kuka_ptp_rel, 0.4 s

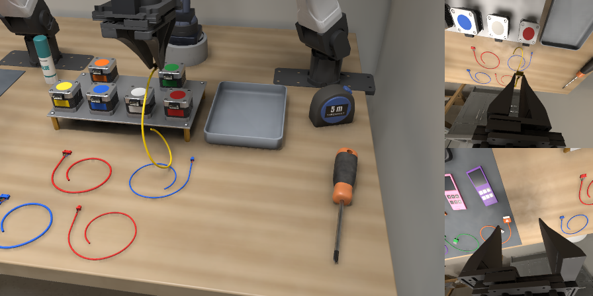R joints 0 26 74 82 89 2, 397 -296 115, -3 3 -100, 4 100 2, 75. L joints 43 24 64 84 97 40, 324 42 161, 17 1 -98, 5 100 2, 13. Camera 874 232 463, -77 -13 -63, -16 99 -1

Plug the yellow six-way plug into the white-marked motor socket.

L: PTP_REL {A1 4.18, A2 6.83, A3 1.15, A4 -6.27, A5 -0.53, A6 5.41}
L: GRIP(11.3)
